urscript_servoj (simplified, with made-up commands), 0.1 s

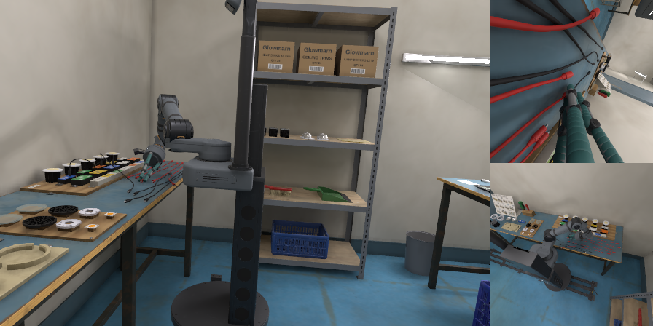R joints -1 64 60 94 -6 100 11, 403 -102 781, 3 86 -50, -85 28 43, 14. Torso joints 634. Base. Camera -142 1400 1124, 5 -99 -16, -100 -6 6
servoj([-0.0116, 1.1245, 1.0524, 1.6356, -0.1128, 1.7466, 0.1997])
rq_move(227)
set_torso([0.634])
set_base([0.000, 0.000, 0.0000])

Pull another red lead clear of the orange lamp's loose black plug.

rq_move(197)
